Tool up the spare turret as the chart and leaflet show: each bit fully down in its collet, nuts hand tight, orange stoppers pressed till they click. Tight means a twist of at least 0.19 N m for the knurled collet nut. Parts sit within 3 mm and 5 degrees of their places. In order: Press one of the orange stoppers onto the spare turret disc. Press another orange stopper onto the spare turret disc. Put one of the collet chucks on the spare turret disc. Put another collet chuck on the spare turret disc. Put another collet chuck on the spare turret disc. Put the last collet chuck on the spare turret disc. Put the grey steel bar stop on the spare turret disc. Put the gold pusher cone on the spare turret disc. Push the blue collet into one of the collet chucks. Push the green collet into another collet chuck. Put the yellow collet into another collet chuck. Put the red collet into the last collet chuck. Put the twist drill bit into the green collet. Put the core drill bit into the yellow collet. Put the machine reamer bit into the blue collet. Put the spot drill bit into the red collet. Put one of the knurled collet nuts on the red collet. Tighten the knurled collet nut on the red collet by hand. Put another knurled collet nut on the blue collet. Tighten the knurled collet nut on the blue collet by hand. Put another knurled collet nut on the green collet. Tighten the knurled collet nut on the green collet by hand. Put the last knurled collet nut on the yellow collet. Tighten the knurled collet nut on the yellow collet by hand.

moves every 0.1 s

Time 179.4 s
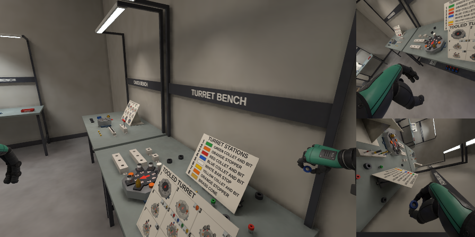C515 R620586393522576561424474560009t516531624i516565625m507545563r490543556l478541551e610569272 L397564337500600501503501400044t515483625i524424625m506424625r490459566l478461559e372542235 E499515

R500490500e495489501 L500489500e500484499
R499495500e495496501
hold
hold
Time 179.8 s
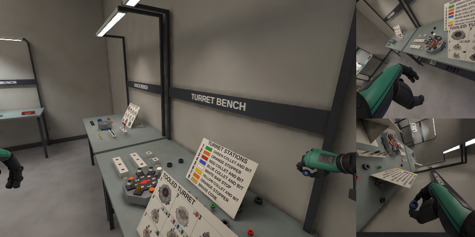C515 R620590394522576561424475560009t516531624i516565625m507545563r490543556l478541551e609571273 L397567338500600500503500400044t515483625i524424625m506424625r490459566l478461559e372543235 E499515

hold
hold
hold
B500502501
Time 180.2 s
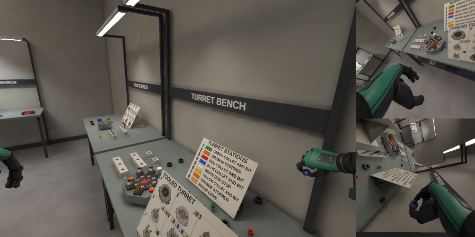C515 R620589394522576561424475560009t516531624i516565625m507545563r490543556l478541551e609571273 L397566338500600500503500400044t515483625i524424625m506424625r490459566l478461559e372543235 E499515

B500509502
B499517505
B498526507
B498534509
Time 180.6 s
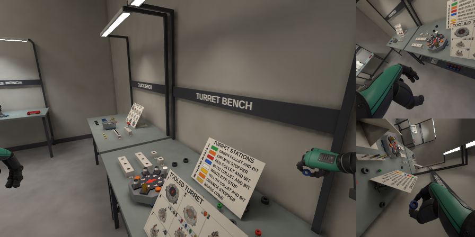C515 R619590394522576561424474560009t516531624i516565625m507545563r490543556l478541551e609571272 L396566338499600500503500400044t515483625i524424625m506424625r490459566l478461559e372543236 E499515

B498541511
B498546513
B497550514
B497553515
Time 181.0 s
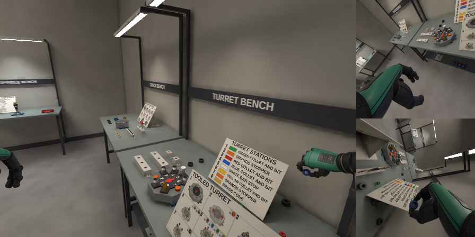C515 R620589394522576561424475560009t516531624i516565625m507545563r490543556l478541551e611571272 L397566338500600500503500400044t515483625i524424625m506424625r490459566l478461559e374543236 E499515

B497555515
Rt500511497 B497556515
B496554515
B497551515
